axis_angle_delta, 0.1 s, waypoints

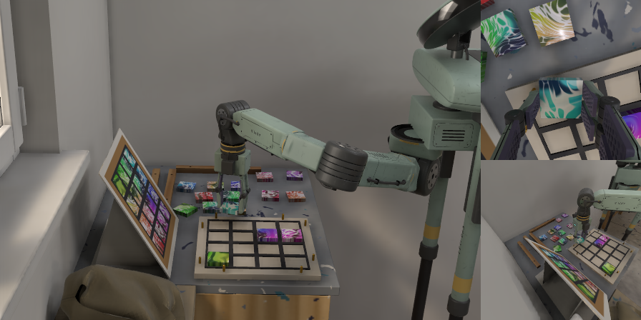R 689 -23 70, 0 -1 -100, -95 30 0, 49. Base. Camera 707 1609 847, -2 -93 -37, -100 1 3

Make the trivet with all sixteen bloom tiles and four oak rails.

position: 3.2 3.4 -0.8; rotation: 0.01 0.00 1.00 17.9; gripper: 4.0
base: 0.0 0.0 0.0
